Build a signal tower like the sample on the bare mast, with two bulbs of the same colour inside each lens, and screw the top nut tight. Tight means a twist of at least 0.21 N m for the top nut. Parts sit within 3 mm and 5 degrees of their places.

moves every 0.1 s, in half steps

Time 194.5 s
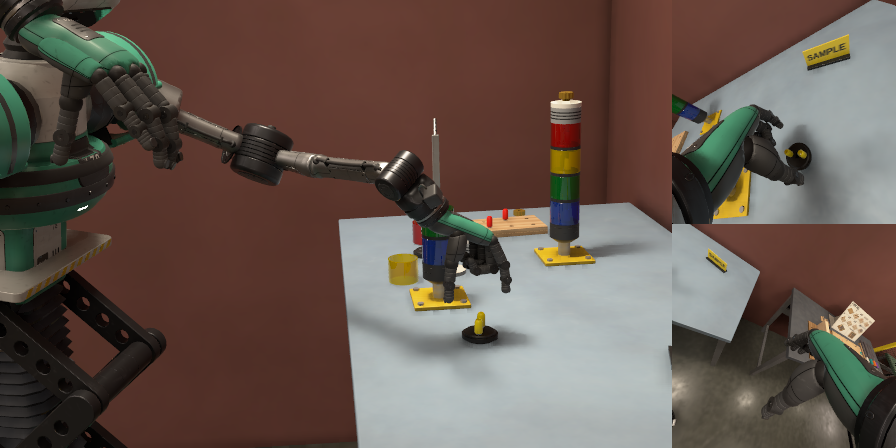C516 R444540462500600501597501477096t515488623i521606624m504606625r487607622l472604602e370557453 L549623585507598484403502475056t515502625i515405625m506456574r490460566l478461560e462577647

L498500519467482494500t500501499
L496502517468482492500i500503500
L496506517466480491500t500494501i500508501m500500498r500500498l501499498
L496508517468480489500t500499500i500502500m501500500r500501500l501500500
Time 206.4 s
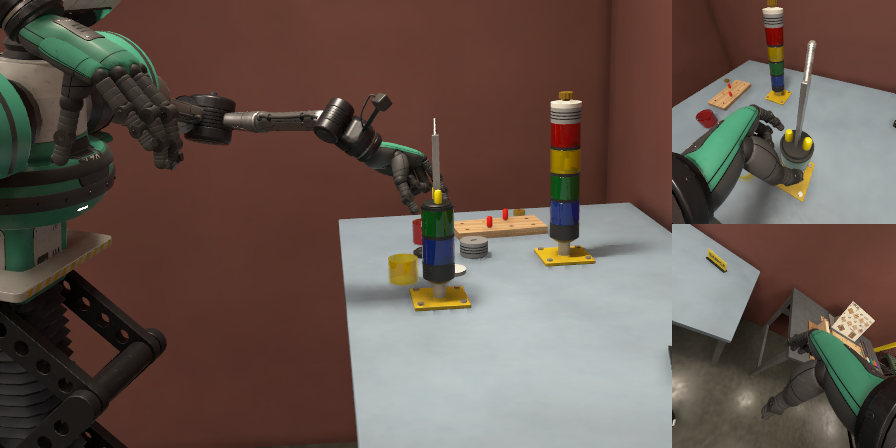C516 R444540462500600501597501477096t515488623i521606624m504606625r487607622l472604602e370557453 L534600637541582460430500428051t516499624i515408626m506457568r490459559l478459553e433567693

L448488551i500494500r500500504l500500504
L456488542500502500500t499501500m500499504r500500504l500501502
L470492527m500500502r500500502l500500502
L486496511m500500502r500500502
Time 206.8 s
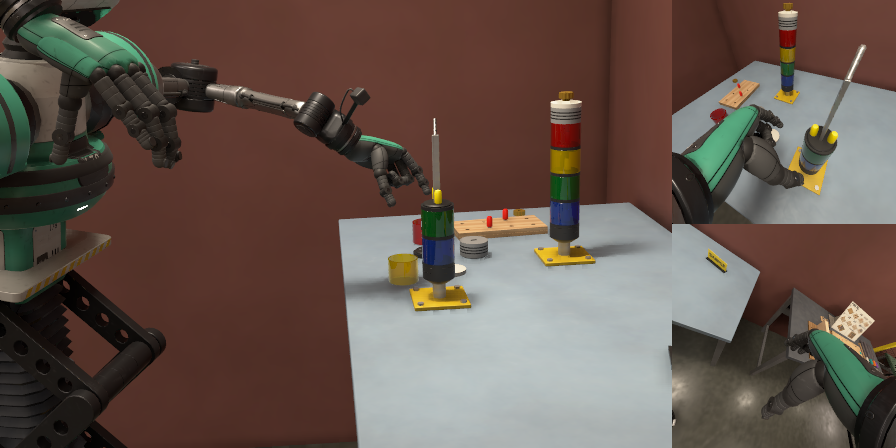C516 R444540462500600501597501477096t515488623i521606624m504606625r487607622l472604602e370557453 L526598645541582460430500429056t515502624i515405626m506457573r490459564l478460557e424551701

Lr500500502
Ll500500501
Lr500501501
Lr500501501
Lm500500501l501500501
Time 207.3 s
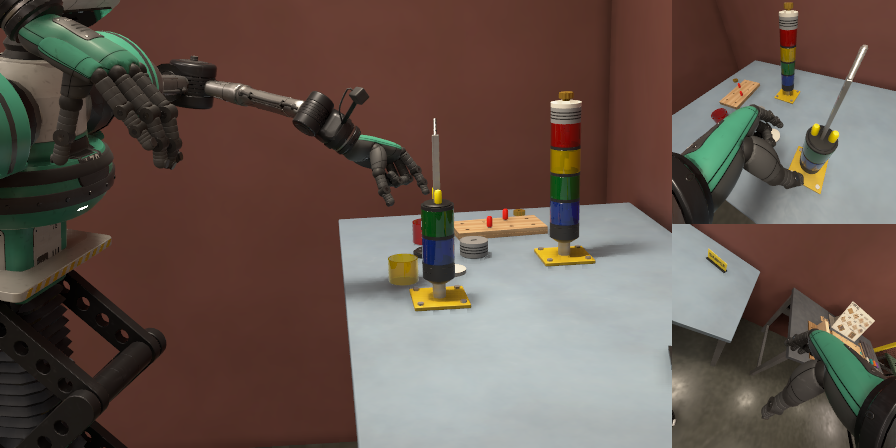C516 R444540462500600501597501477096t515488623i521606624m504606625r487607622l472604602e370557453 L526598645541582460430500429056t515502624i515405626m506457574r490460566l478460559e424550701

Lt500503500i502497500m499499512
Lt500506500i505493500m499487534
Lt500509499i506492499m499456547
Lt500508499i507493499m501442538l500501500
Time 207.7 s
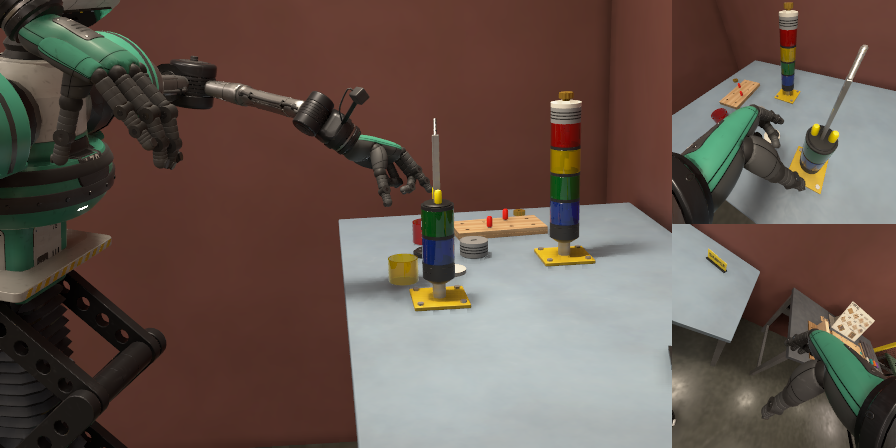C516 R444540462500600501597501477096t515488623i521606624m504606625r487607622l472604602e370557453 L526598645541582460430500429079t515509624i520397625m505433618r490460566l479460559e424550701

Li504496499m501456517
Lm501475501
Lm501489499
hold
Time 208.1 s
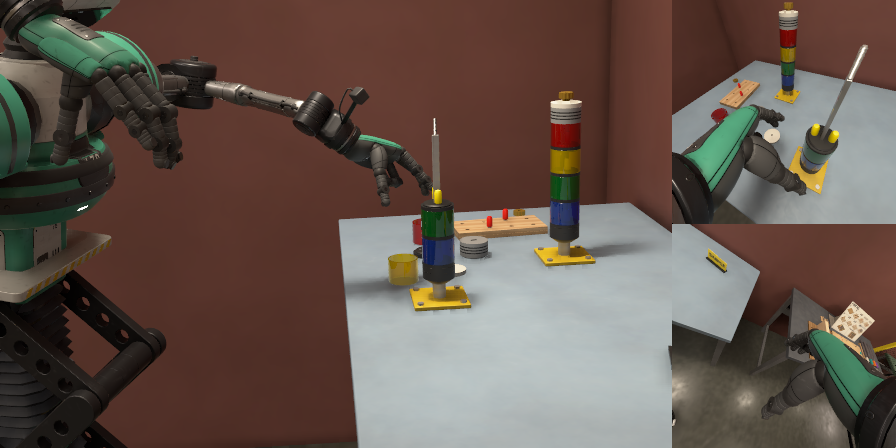C516 R444540462500600501597501477096t515488623i521606624m504606625r487607622l472604602e370557453 L526598645541582460430500429096t515512623i523394624m506395625r490460566l479461559e424550701

hold
hold
L500508510502506501500t500491501i500505501m500505500
L498520519502512501500
L498538534505522504500t500492501i500505501m500505500
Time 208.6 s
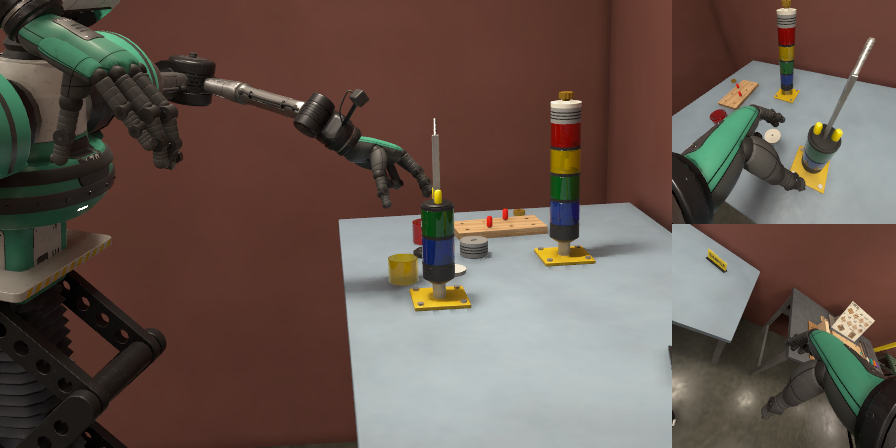C516 R444540462500600501597501477096t515488623i521606624m504606625r487607622l472604602e370557453 L526599647539583459427500432092t515505624i523398625m507397625r490460566l479461559e423547702

L495552545505530507500i500505500m500505500
L496560553506534505500t500498500i500501500m500501500
L494562555506534505500t500494501i500502501m500503501r500500499l500500499
L496562553507536503500t500501500i500502500m500503500r500499500l501500500
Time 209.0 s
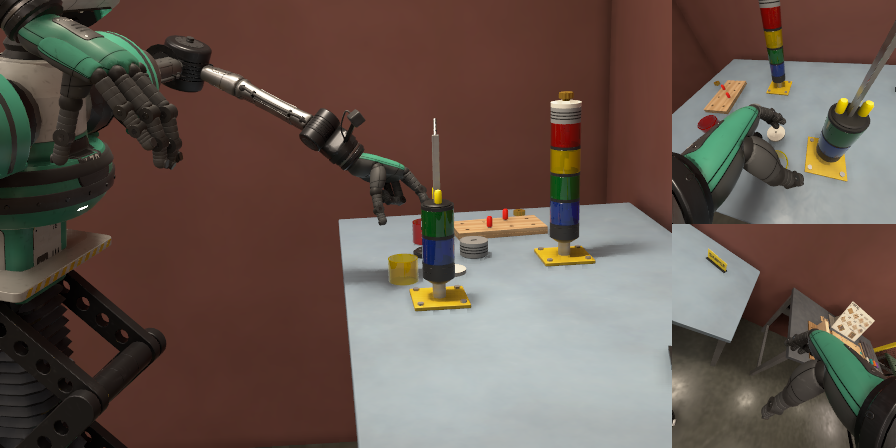C516 R444540462500600501597501477096t515488623i521606624m504606625r487607622l472604602e370557453 L525611656526586455414500449085t515501624i523401626m507400625r490460566l479461559e421539702

L497560552507534503500t500502500i500503500r500499500
L497558542506526502500r500500501l500500501
L499556530504518501500
L497544516503510500500
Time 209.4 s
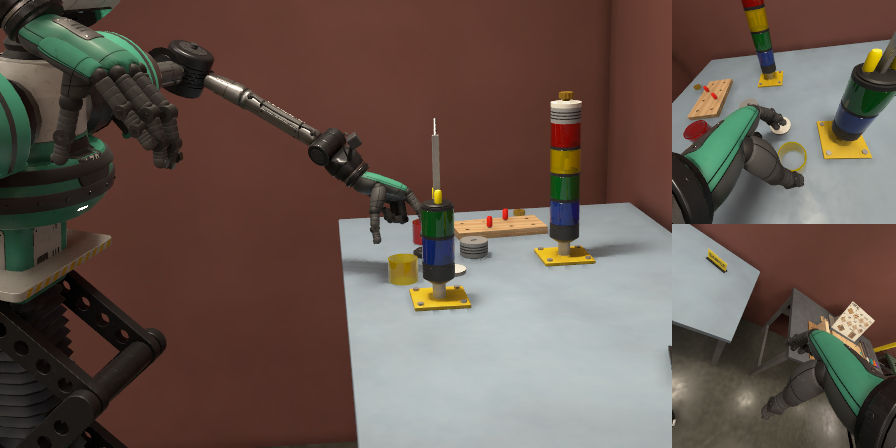C516 R444540462500600501597501477096t515488623i521606624m504606625r487607622l472604602e370557453 L524624664515588455406499467084t515503624i523404626m507404625r490460566l479461560e421543702

L499530507503506500500
hold
L500504500
hold
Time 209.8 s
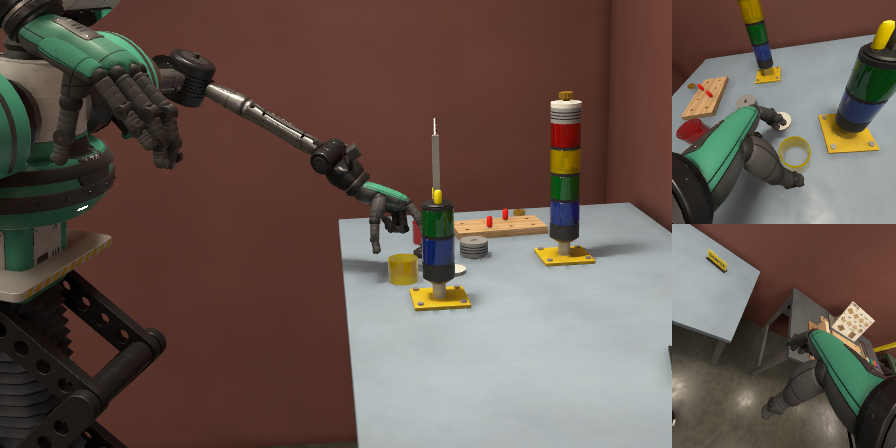C516 R444540462500600501597501477096t515488623i521606624m504606625r487607622l472604602e370557453 L524627665514588455405500470084t515503624i523404626m507404625r490460567l478461560e421547702

hold
hold
L502510491t500495500i500504500m500505500
L504522485
L503530487500498500500i500504500m500505500
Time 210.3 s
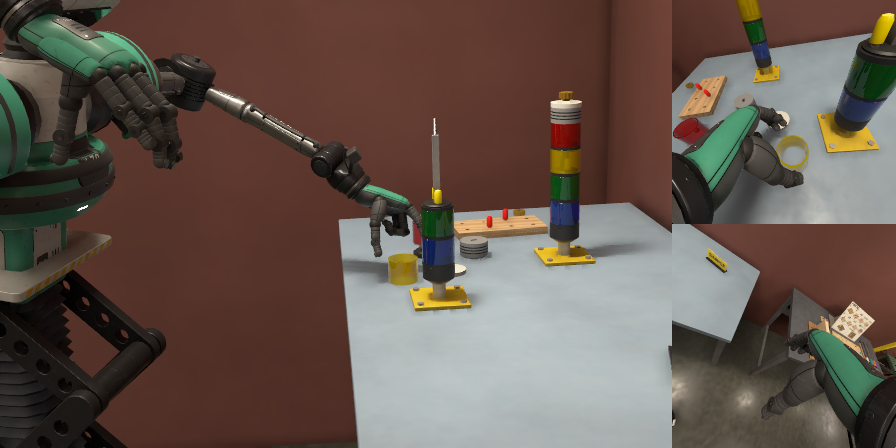C516 R444540462500600501597501477096t515488623i521606624m504606625r487607622l472604602e370557453 L524630664514588455405500470077t515499625i523407626m507407625r490460567l478461560e422550702

L504530495t500496500i500504500m500505500
L501528498t500496500i500504500m500505500
L500522500t500496500i500504500m500505500
L499512502t500496500i500504500m500505500
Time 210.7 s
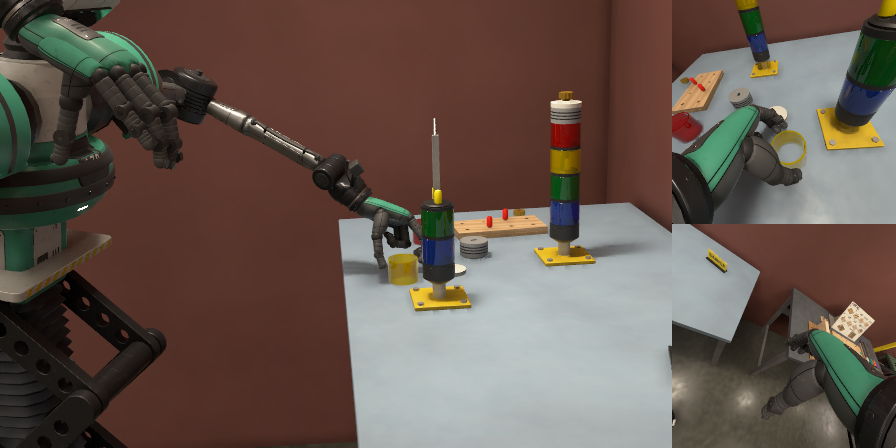C516 R444540462500600501597501477096t515488623i521606624m504606625r487607622l472604602e370557453 L525635663514588455405500469067t515495625i523411626m507413625r490460567l478461560e422556701

Lt500496500i500504500m500505500
Lt500496500i500504500m500505500
Lt500496500i500504500m500505500
Lt500496500i500505500m500505500
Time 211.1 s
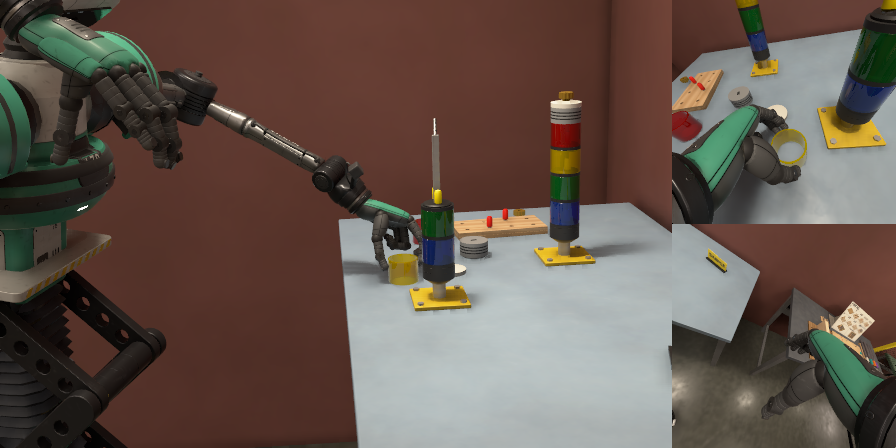C516 R444540462500600501597501477096t515488623i521606624m504606625r487607622l472604602e370557453 L525636663515588456405500469058t515490625i523416626m506419625r490460567l478461560e422556701

Lt500496500i500505500m500505500
Lt500501500i500505500m499500500
Li500505500m500499500
Lt500495500i500501500m500502500r500500499l500500499
Lt501487499i500503499m500506499r500500497l501500498
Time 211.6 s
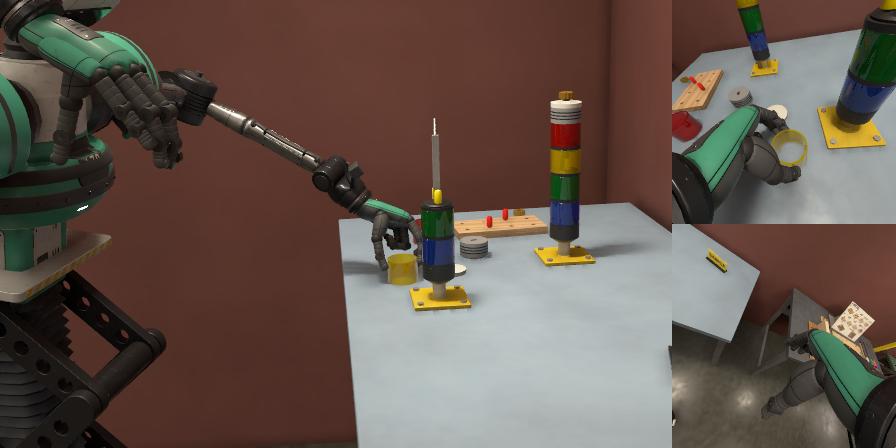C516 R444540462500600501597501477096t515488623i521606624m504606625r487607622l472604602e370557453 L525636663515588456405500469055t515491625i523421626m506421625r490460566l478461560e422556701

Lt501482498i500504499m500508498l501500497
L500494500t501485498i500506499r500500497
L500482500t501485498i499509499m500509498r500500497l501499497
L501454498r500500497
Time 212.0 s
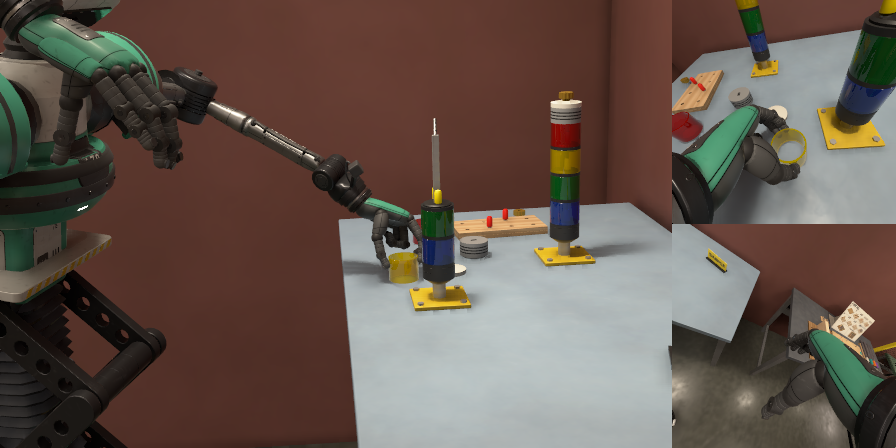C516 R444540462500600501597501477096t515488623i521606624m504606625r487607622l472604602e370557453 L525635663515588456405500469052t515488624i524420625m506422625r490460563l479461557e422555701

L504418498500502500500r500500497l501500498
L508390496500506500500i499508499r500500497l500500498
L515382494500510500500
L520384491500514500500m500508499r500499497l500500498
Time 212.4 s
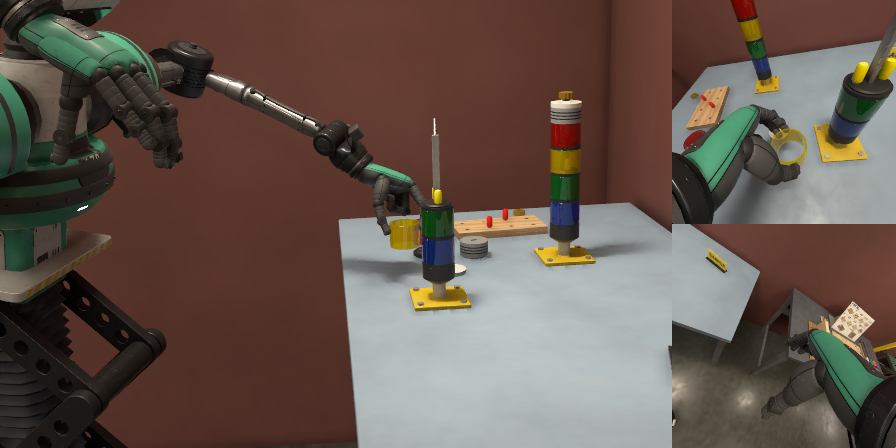C516 R444540462500600501597501477096t515488623i521606624m504606625r487607622l472604602e370557453 L526615663513588455404500472051t515488624i523421625m506422625r491460559l479460554e421541702

L525384492500516500500
L525384492499516502500l500499498
L525384492499516502500
L526384490500516500500r499499499
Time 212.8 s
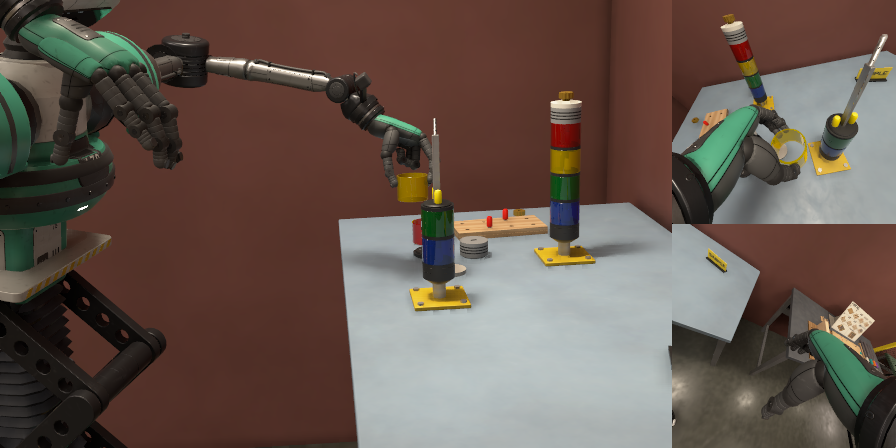C516 R444540462500600501597501477096t515488623i521606624m504606625r487607622l472604602e370557453 L531592661508588454402500483051t515488624i523421625m506422626r491459557l479460552e422539702

L525384492500516500500e533582485
L526386493500516500500e554580472
L528386491500516500500m500508498r500499499l500499499
L525390485500516500500
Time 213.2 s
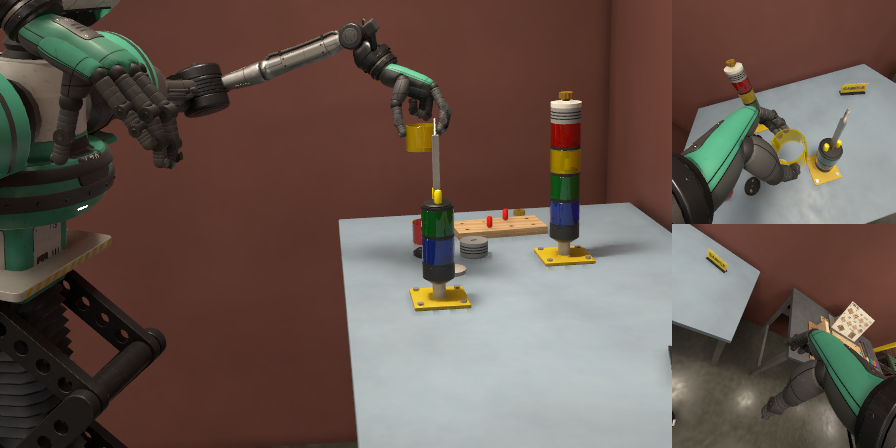C516 R444540462500600501597501477096t515488623i521606624m504606625r487607622l472604602e370557453 L536568659503588453400500494051t515488624i523421625m506422626r490458557l479459551e431554697

L523392472500514500500
L517410457500512500500
L511438442500508500500
L505466443500504500500
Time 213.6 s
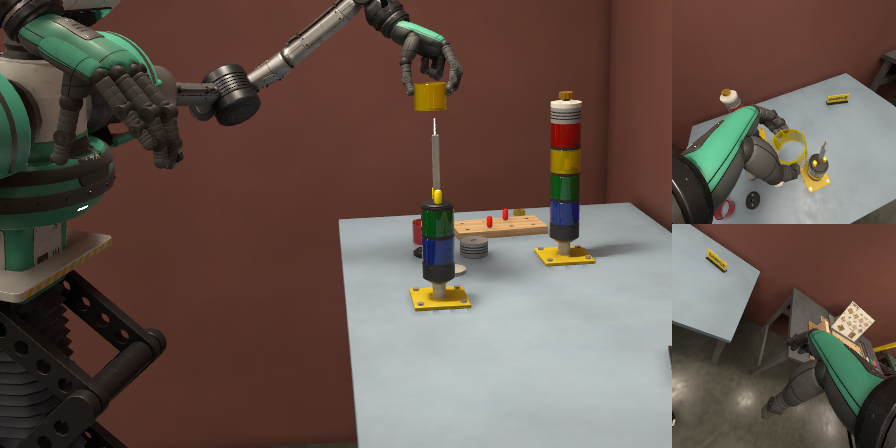C516 R444540462500600501597501477096t515488623i521606624m504606625r487607622l472604602e370557453 L539550651498588453400500503051t515488624i523421625m506422626r490458556l478458551e446555688

L502486456
L499496476
L498498490
hold
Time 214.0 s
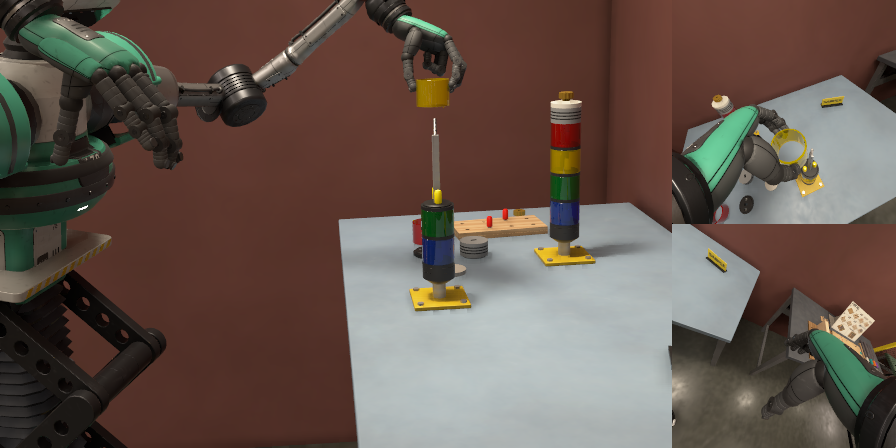C516 R444540462500600501597501477096t515488623i521606624m504606625r487607622l472604602e370557453 L539549645498588453400500503051t515488624i523421625m506422626r490458556l478458551e448555686

L500498500
hold
hold
L499502486
L498504470503500500500
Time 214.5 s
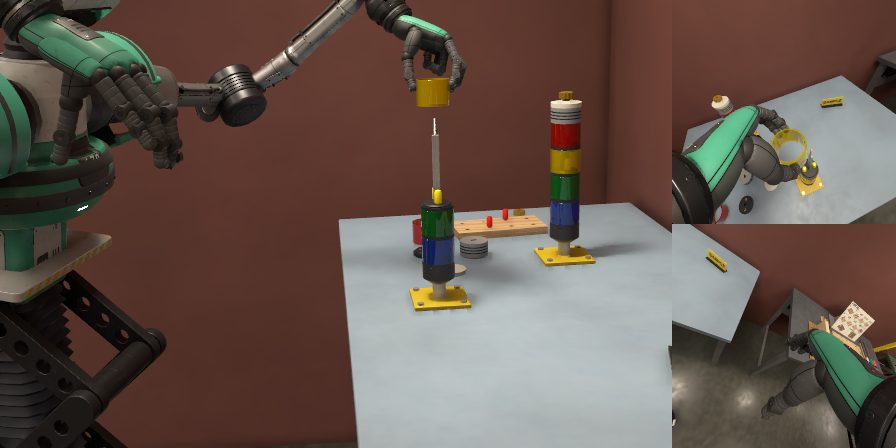C516 R444540462500600501597501477096t515488623i521606624m504606625r487607622l472604602e370557453 L539549644498588453400500503051t515488624i523421625m506422626r490458556l478458551e448555685

L497516446508502499500
L496530438510500498500
L498562455
L499584482
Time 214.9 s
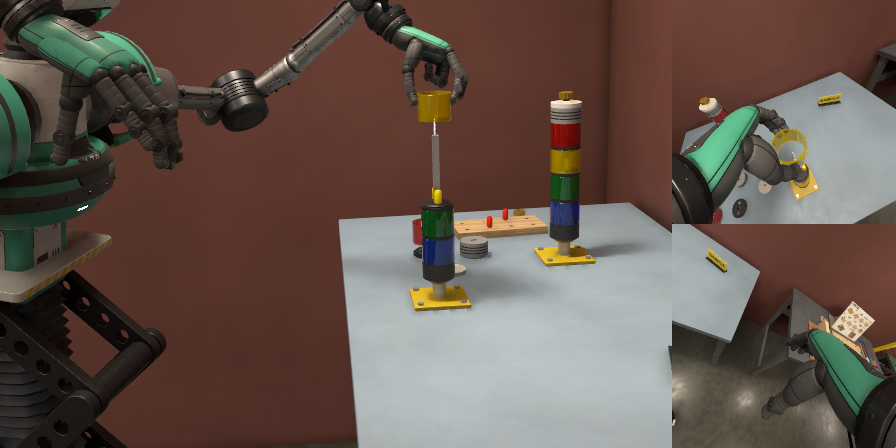C516 R444540462500600501597501477096t515488623i521606624m504606625r487607622l472604602e370557453 L539555634499591458400501503051t515488624i523421625m506422626r490458556l478458551e449558684

L500598500e467524522
L499594504500502500500
L499580502
L498564499
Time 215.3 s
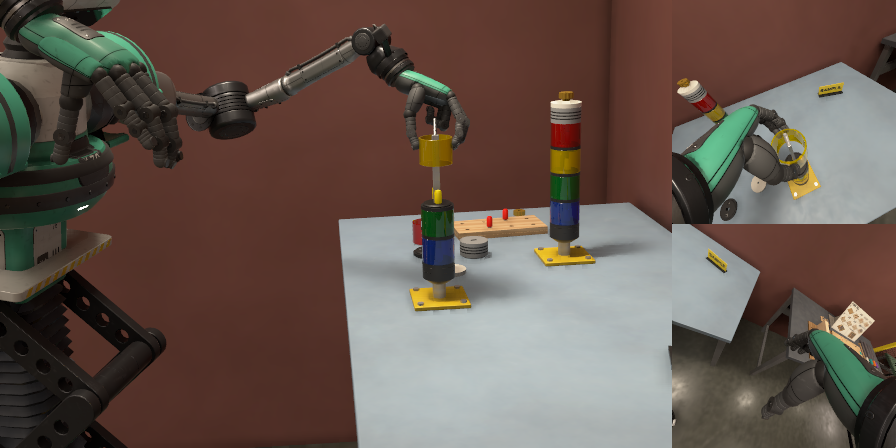C516 R444540462500600501597501477096t515488623i521606624m504606625r487607622l472604602e370557453 L539574634499591458400501504051t515488624i523421625m506422626r490458556l478458551e443563688

L500542500t500484499r500499500
L500526500
L500512500
hold
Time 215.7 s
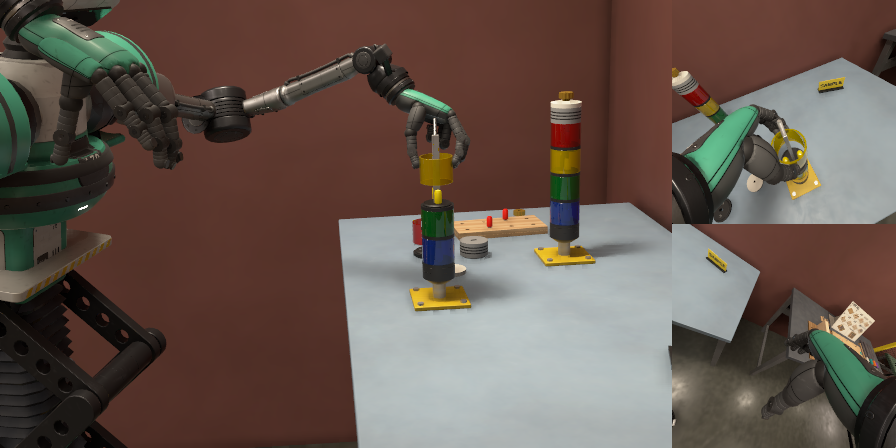C516 R444540462500600501597501477096t515488623i521606624m504606625r487607622l472604602e370557453 L539581633499591458400501504052t515488625i523421625m506422626r490457556l478458551e441564688

hold
hold
hold
L499512502502500501500
L500526503500500503500
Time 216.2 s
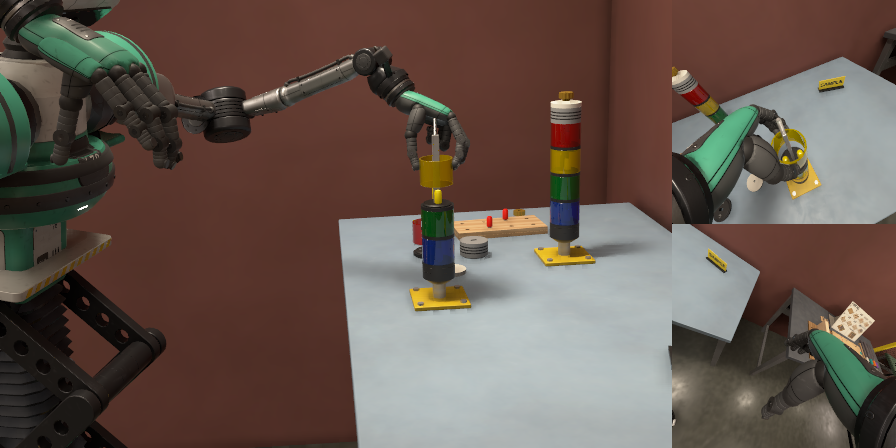C516 R444540462500600501597501477096t515488623i521606624m504606625r487607622l472604602e370557453 L539582634498591458400500504052t515488625i523421625m506422626r490457556l478458551e441564688

L499540502500500503500
L500544500
L500534500
L500522500
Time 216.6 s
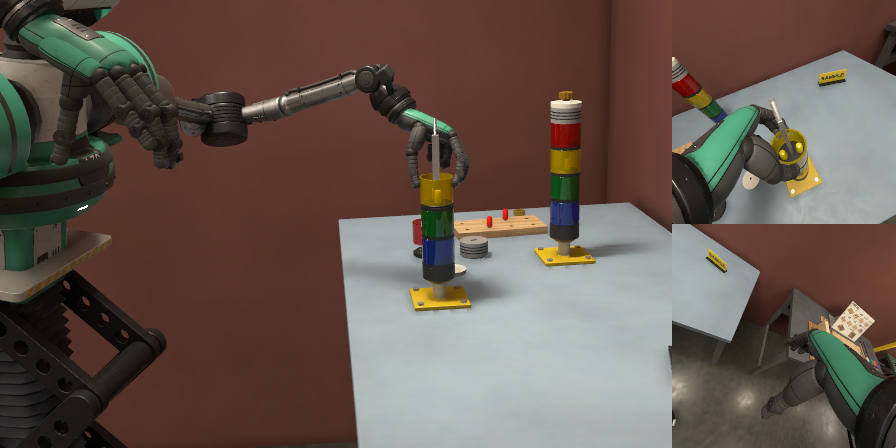C516 R444540462500600501597501477096t515488623i521606624m504606625r487607622l472604602e370557453 L539590634498591458400499504052t515488625i523421625m506422626r490457556l478458551e440566688

hold
hold
hold
L499500502500498500500t501488499i500505500m500506498
Lt500496500i500502500m500502500
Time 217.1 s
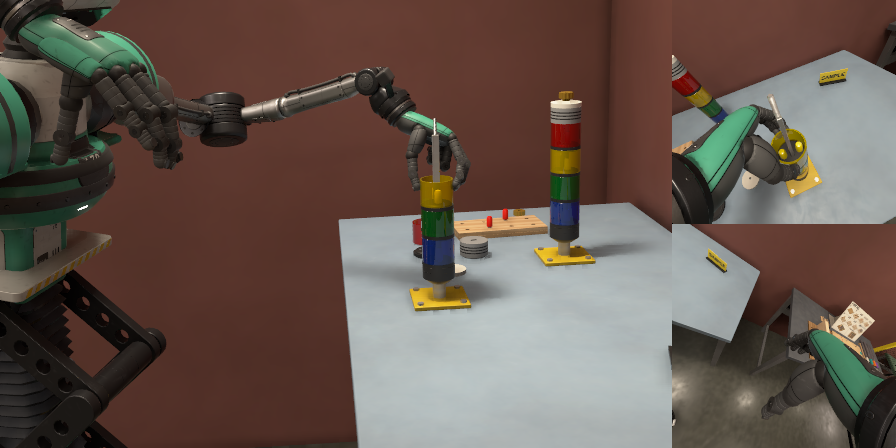C516 R444540462500600501597501477096t515488623i521606624m504606625r487607622l472604602e370557453 L539591634498591458400499503052t515489625i524421625m506422625r490457556l478458551e439567688

Lt500501500i500499500m500499500
Lt500501500i500499500m500499500
Lt500502500i500498500m500498500
L499500502t500502500i500498500m500498500
L499498517t500505500i500494500m500493500r500501501l500501501
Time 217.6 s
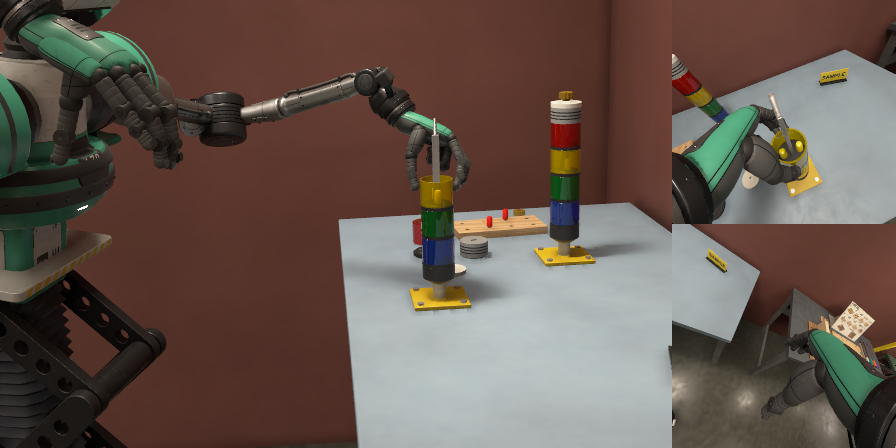C516 R444540462500600501597501477096t515488623i521606624m504606625r487607622l472604602e370557453 L539591634498591458400499503057t515491625i524418625m506419626r490457556l478458551e439567689

L501498537t500510500i500489500m500487500r500500503l501503503
L502494561t500511500i500488500m500486500r500501504l500501504
L503490572t500507500r500503504l500501503
L504488562i500496500r500502506l500500506
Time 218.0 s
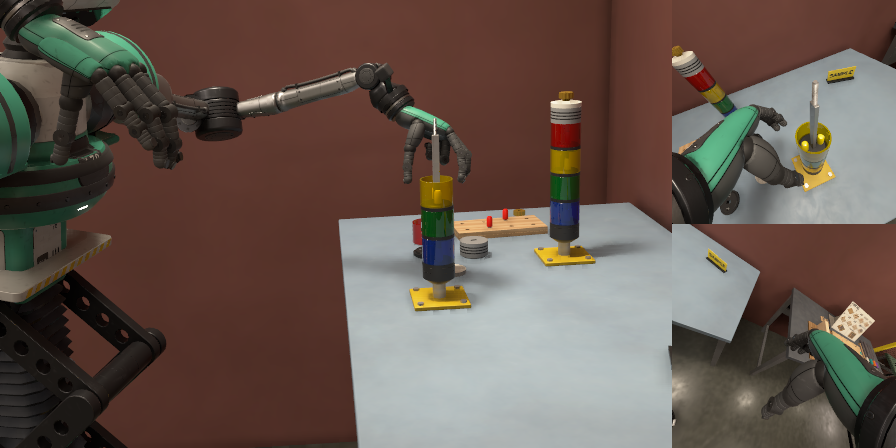C516 R444540462500600501597501477096t515488623i521606624m504606625r487607622l472604602e370557453 L539589646498591458400499503082t515502625i524406625m506405626r490459561l478460554e437564691

L502490542
L499496520r500500504
hold
hold
Lr500500501
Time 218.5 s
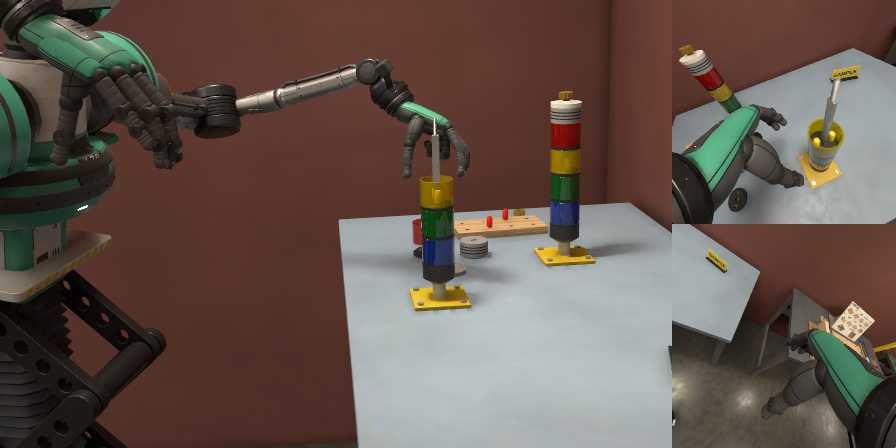C516 R444540462500600501597501477096t515488623i521606624m504606625r487607622l472604602e370557453 L539589650498591458400499503082t515502625i524405625m506405626r490460565l478461559e436563692

B500504500
B501511500
B502520500
B503528500
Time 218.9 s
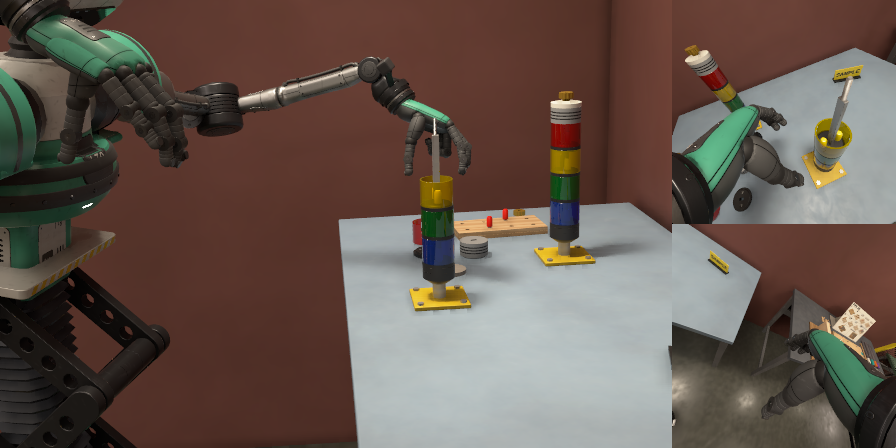C516 R446540466500600501597501477096t515488623i521606624m504606625r487607622l472604602e371557457 L541588654498591458400499503082t515502625i524405625m506405626r490460566l478461559e437563696

B504536500
B504543500
B505550500
B505556500
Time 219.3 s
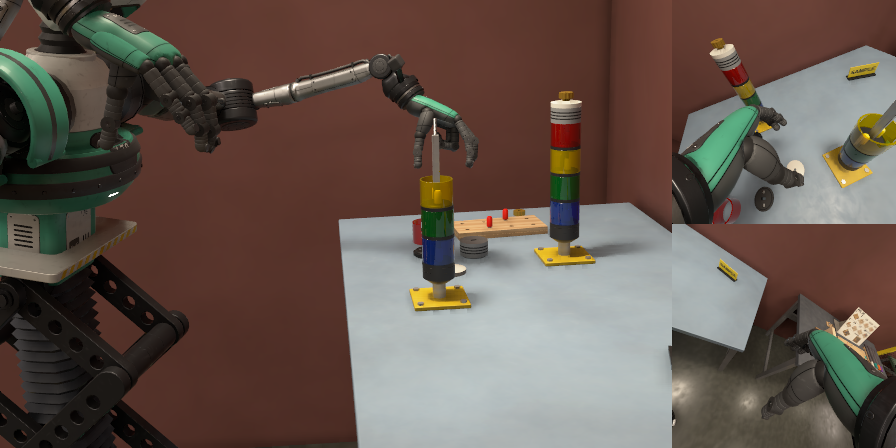C516 R452540484500600501597501477096t515488623i521606624m504606625r487607622l472604602e377557473 L547588672498591458400499503082t515502625i524405625m506405626r490460566l478461559e442563712

B506561500
B506564501
B507567501
B507568500
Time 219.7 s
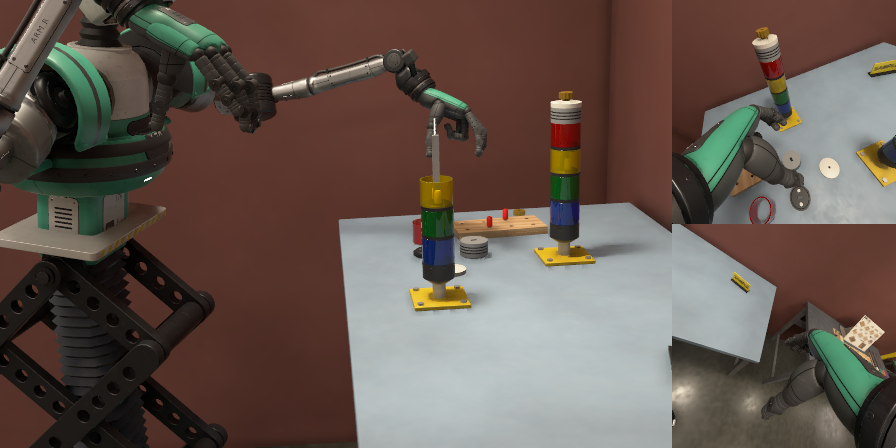C516 R460540510500600501597501477096t515488623i521606624m504606625r487607622l472604602e385557497 L555589698498591458400499503082t515502625i524405625m506405626r490460566l478461559e450563737

B507569500
B506568500
B506567501
B506564500
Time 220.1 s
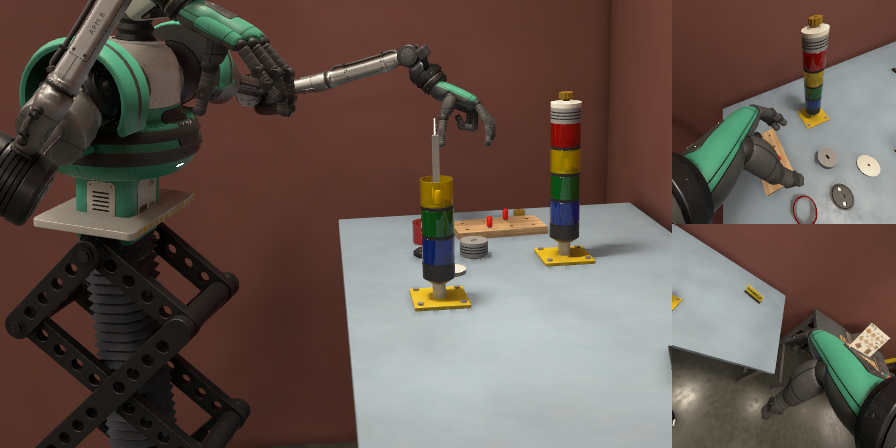C516 R469540536500600501597501477096t515488623i521606624m504606625r487607622l472604602e394557523 L564589724498591458400499503082t515502625i524405625m506405626r490460566l478461559e459563763

B506560500
B506554500
B505548501
B504542500
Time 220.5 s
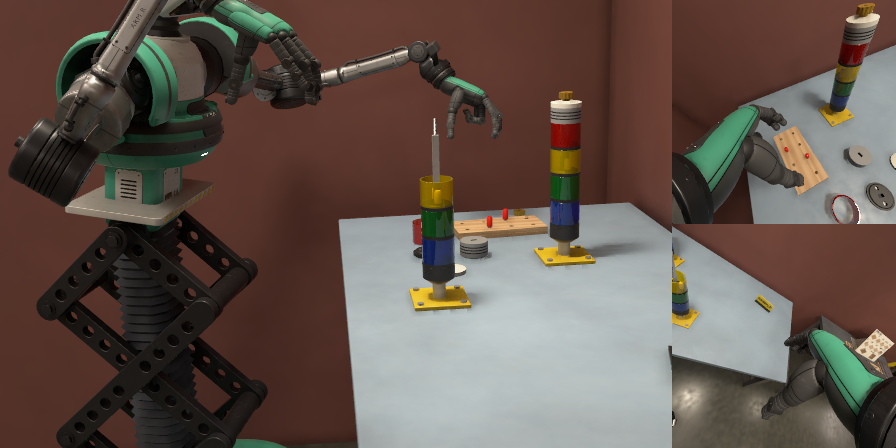C516 R477540557499600501597501477096t515488623i521606624m504606625r487607622l472604602e402557545 L571589745498591458400499503082t515502625i524405625m506405626r490460566l478461559e466563784

B503535500
B503527500
B502519500
B501510500
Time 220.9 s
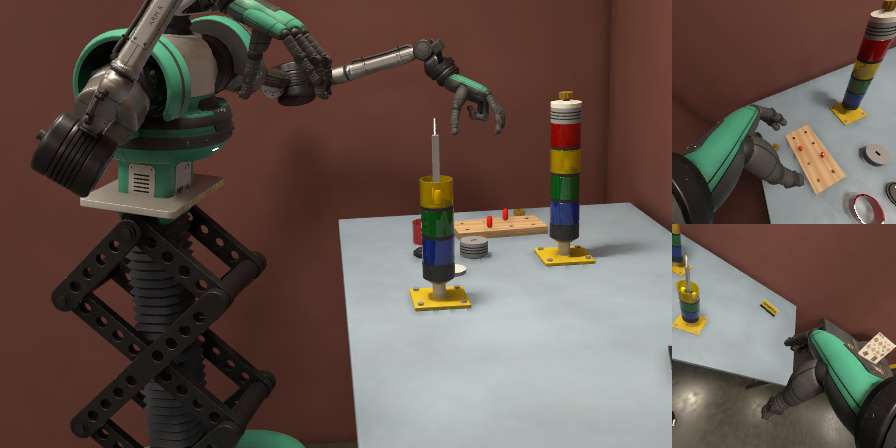C516 R480539567499600501597501477096t515488623i521606624m504606625r487607622l472604602e405557556 L574589755498591458400499503082t515502625i524405625m506405626r490460566l478461559e470563796

hold
hold
hold
hold
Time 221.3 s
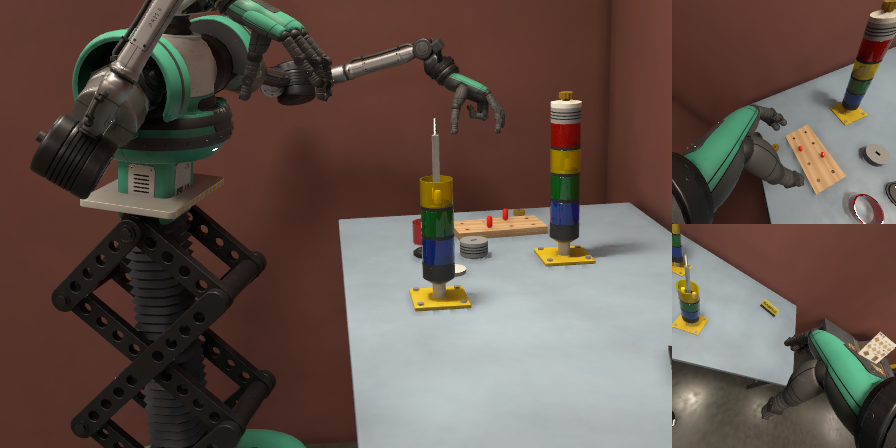C516 R479540566500600501597501477096t515488623i521606624m504606625r487607622l472604602e405557557 L574588754498591458400499503082t515502625i524405625m506405626r490460566l478461559e470563796

hold
hold
hold
L500500497t500501500
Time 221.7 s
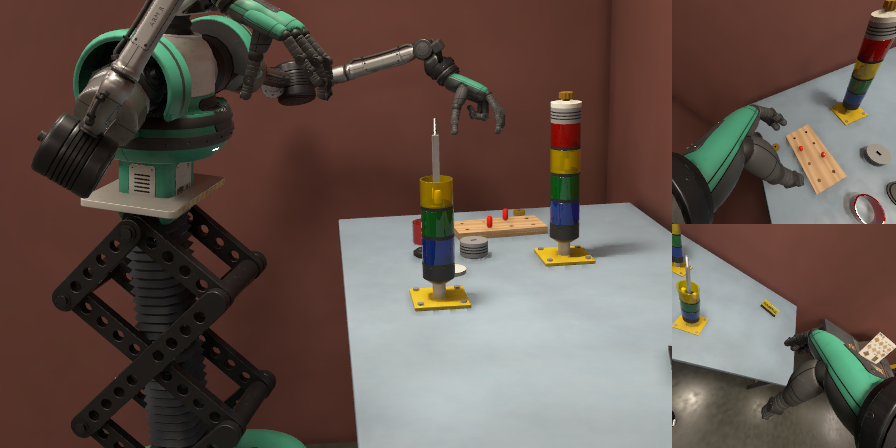C516 R480540566500600501597501477096t515488623i521606624m504606625r487607622l472604602e406557557 L574589754498591458400499503082t515502625i524405625m506405626r490460566l478461559e470563797

L500512490506504499500t500495500i500506500m500506500
L502530478511510499500t500490500i500512500m500511500
L503554461520518498500t500490500i500512500m500511500
L504572447525522497500t500491500i500512500m500512500
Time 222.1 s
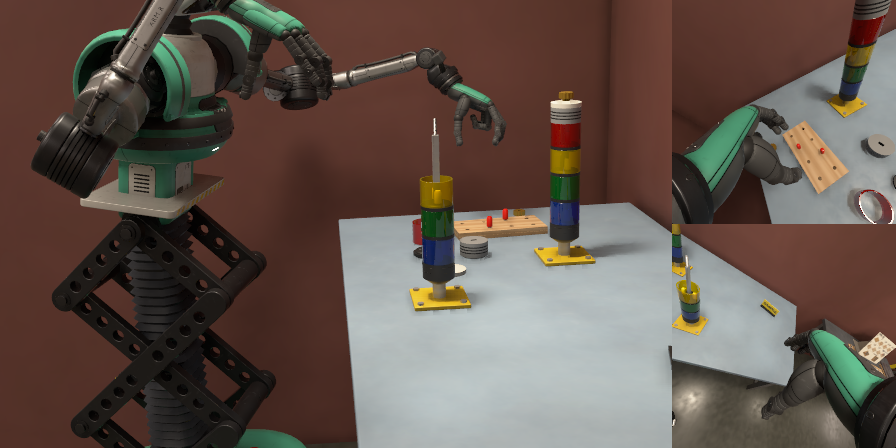C516 R479540566500600501597501477096t515488623i521606624m504606625r487607622l472604602e405557557 L575597749496594467401500511062t515493625i524416625m506415626r490460566l478461559e472566794

L505580437529524495500t500491500i500505500m500511500
L505582437531526494500t500491500i500505500m500505500
L503582438530526491500t500502500i500501500
L502582440529526490500t500498499i500505499m500503499r500500499
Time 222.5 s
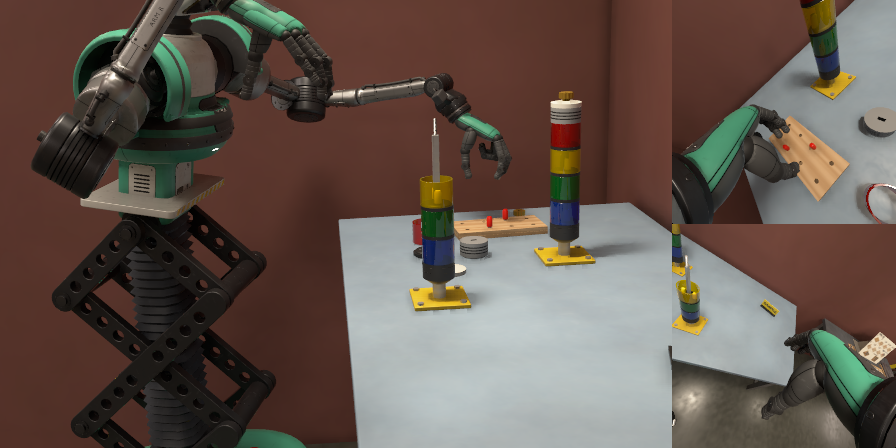C516 R480540566500600501597501477096t515488623i521606624m504606625r487607622l472604602e405557557 L576614737496599489404500529050t515487625i524422625m506422626r490460566l478461559e477572787

L501580452525520492500i500502500m500502500r499500500
L501574464518514494500t500496500i500502500m500502500
L499556482509508495500m500501500
L499536492t501493500i499504500m500504499r500500499
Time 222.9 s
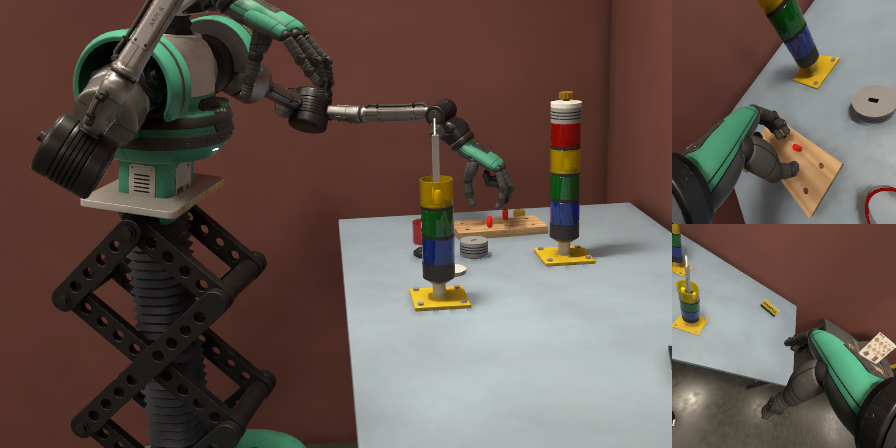C516 R480540566500600501597501477096t515488623i521606624m504606625r487607622l472604602e405557557 L576627731500600500407500538044t515484625i524424625m506425625r490460566l478461559e479578781

L500518500t500498500i500501500m500500499r501500500
L500506500500500500500t500498500m500499500
Li500498500r500500501
hold
hold
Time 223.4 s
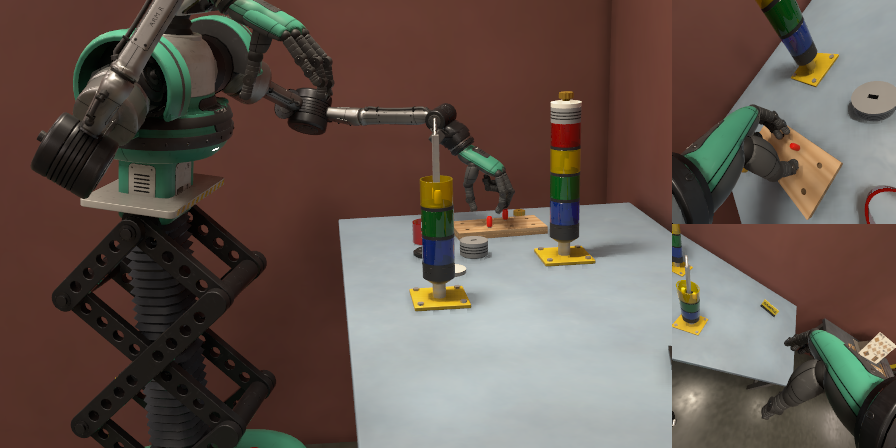C516 R480540566500600501597501477096t515488623i521606624m504606625r487607622l472604602e405557557 L576629731500600500407500538042t515482625i524425625m506425625r490460566l478461559e479579781

L504506498t500494500i500505500m500505500
L508516496i500505500
L508522496t500494500i500505500m500505500
L503524500t500495500i500505500m500505500
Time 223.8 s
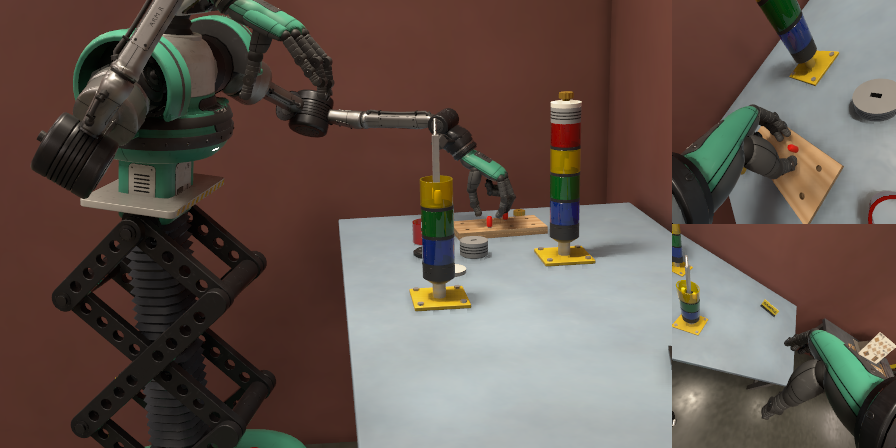C516 R480540566500600501597501477096t515488623i521606624m504606625r487607622l472604602e405557557 L577632731500600500407500538030t515475625i523430625m506430625r490460566l478461559e480580779

L500520500t500495500i500505500m500505500
L499516502t500495500i500505500m500505500
L500508500t500495500i500505500m500505500
Lt500495500i500505500m500505500
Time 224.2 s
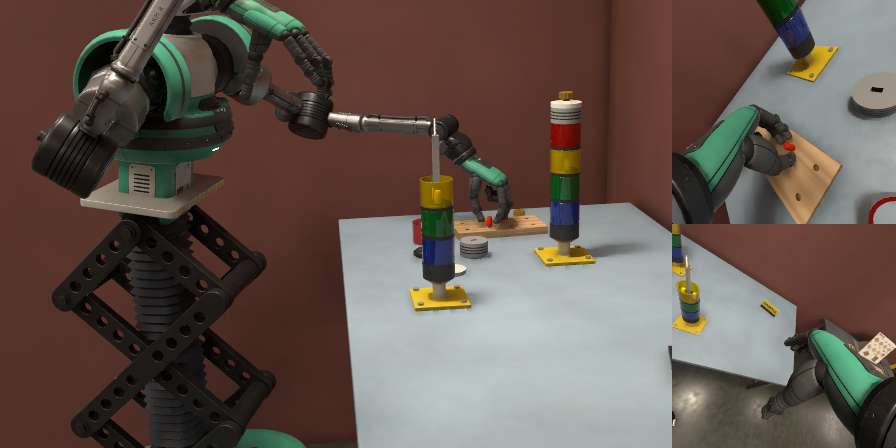C516 R480540566500600501597501477096t515488623i521606624m504606625r487607622l472604602e405557557 L577635731500600500407500538018t515470625i524436625m506436625r490460566l478461559e479581779

Lt500495500i500505500m500505500
Lt500495500i500505500m500505500
Lt500495500i500505500m500505500
Lt500495500i500505500m500505500
